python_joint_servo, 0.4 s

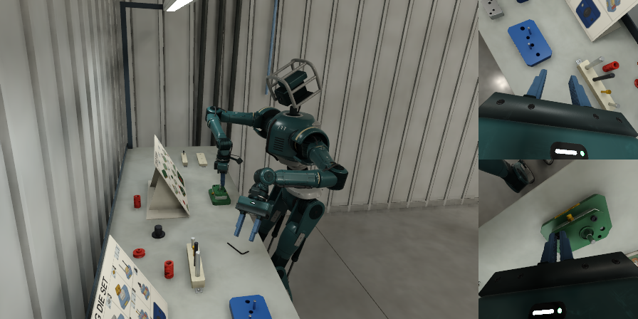R joints 97 20 -105 108 -88 75 -68, 384 -25 67, 0 1 -100, 43 90 1, 8. L joints 77 76 -70 81 -122 69 46, 541 613 179, 49 41 -77, 63 -78 -2, 44. Torso joints 424. Base. Camera 969 1523 817, -37 -86 -35, -92 38 6
right.servo_j([1.689, 0.349, -1.840, 1.876, -1.527, 1.306, -1.194])
right.gripper.move(0.008)
left.servo_j([1.348, 1.332, -1.225, 1.407, -2.136, 1.198, 0.802])
left.gripper.move(0.044)
torso.move(0.424)
base.move(0.000, 0.000, 0.000)

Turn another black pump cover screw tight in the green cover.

right.servo_j([1.709, 0.347, -1.862, 1.877, -1.514, 1.289, -0.301])
right.gripper.move(0.000)
left.servo_j([1.350, 1.332, -1.225, 1.408, -2.136, 1.200, 0.803])
